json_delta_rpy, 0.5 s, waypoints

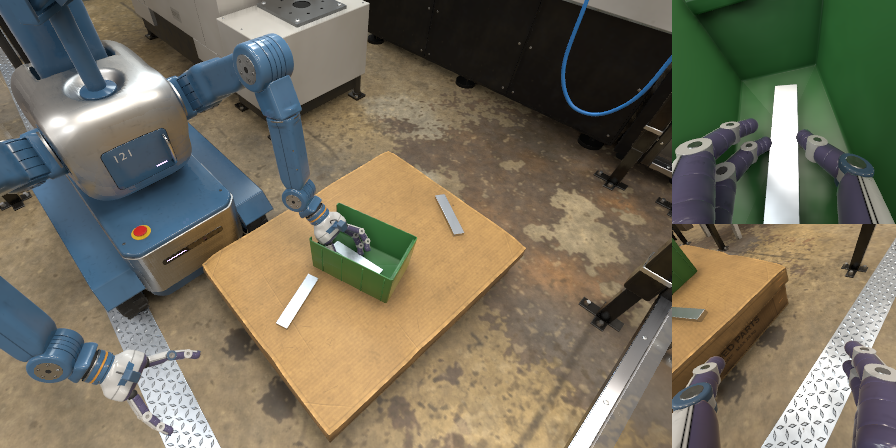R 617 -212 212, 55 50 -66, 57 -81 -13, 126, tips 0 -75 146, 12 74 147, -12 74 147. L 610 310 179, 68 23 -70, 13 -97 -20, 34, tips 0 22 147, 12 -36 147, -12 -21 150. Camera 1011 -132 1047, -46 43 -77, 68 74 0

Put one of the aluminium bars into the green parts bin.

{"right": {"position": {"x": 0.0, "y": 0.2, "z": -0.5}, "rotation": {"roll": 0.0, "pitch": 0.2, "yaw": 0.3}}, "left": {"position": {"x": 0.0, "y": 0.0, "z": -2.0}, "grip": 0.15, "thumb": {"thumb_x": 0.0, "thumb_y": -4.5, "thumb_z": -1.5}, "index": {"index_x": 0.0, "index_y": 0.4, "index_z": 0.0}, "middle": {"middle_x": 0.0, "middle_y": 7.5, "middle_z": -2.0}}}
